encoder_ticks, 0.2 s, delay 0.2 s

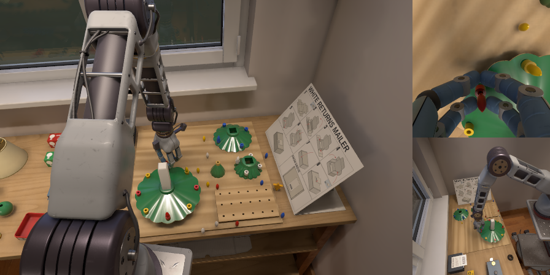R joints -4 56 111 0 13 132, 695 34 101, 0 0 -100, -62 -79 0, 0, tips 19 -7 146, 18 6 146, -18 12 147, -18 -12 147. Torso joints 546. Base. Camera 68 -199 908, 68 10 -73, 12 -99 -2
2003,2688,3306,2044,2199,3555,0,19,-7,146,18,6,146,-18,12,147,-18,-12,147,546,0,0,2048

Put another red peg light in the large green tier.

2004,2705,3298,2044,2189,3555,11,19,-15,146,18,15,146,-18,15,146,-18,-15,146,546,0,0,2048
